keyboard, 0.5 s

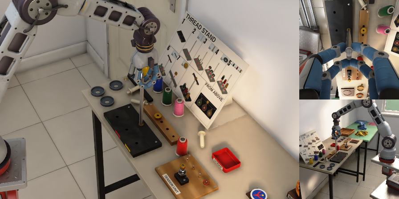R 10 1124 1353, 1 100 1, 87 -1 49, 7, tips 19 -11 145, 18 12 146, -18 5 143, -18 -4 143. Camera 1363, 2 66 75, 100 -3 0

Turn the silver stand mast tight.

> a19 w2 e64 x7
